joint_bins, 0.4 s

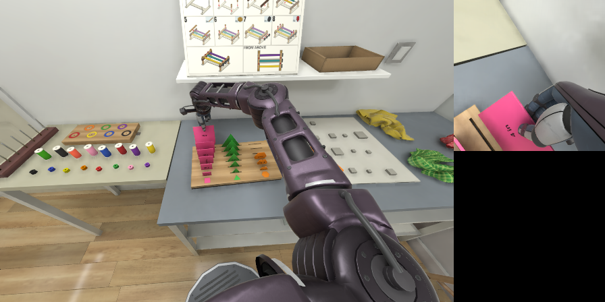R joints 97 27 -115 55 -91 59 -140, 657 -204 117, -23 -3 -97, 96 -15 -22, 0, tips 13 36 103, 20 50 105, 5 47 106, -9 36 48, -18 35 44. Torso joints 636. Base. Head -28 47. Camera 123 -40 556, 60 -32 -73, -47 -88 0

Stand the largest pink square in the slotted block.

126 127 128 126 128 126 127 2 128 128 128 128 128 128 128 128 128 128 128 128 128 128 128 128 128 128 128 128 128
